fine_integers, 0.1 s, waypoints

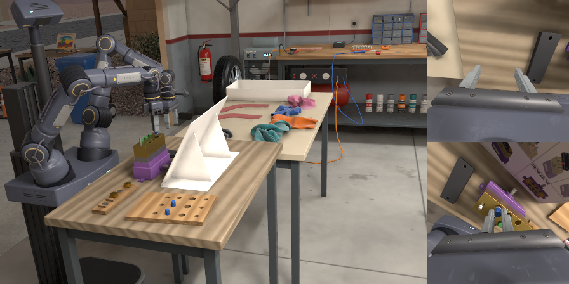R 432 80 182, 0 0 -100, 70 -71 0, 14. L 363 368 112, 0 0 -100, 0 -100 0, 74. Base. Camera 1300 -1497 723, -34 88 -33, 94 34 -6
43218,8046,18246,29041,11942,9,1414,36282,36809,11160,-31413,-8,-36,7393,0,0,0

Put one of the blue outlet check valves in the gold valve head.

43213,8059,17692,28984,12081,30,35,36277,36843,11167,-31411,-10,-33,7393,-20,-52,-1
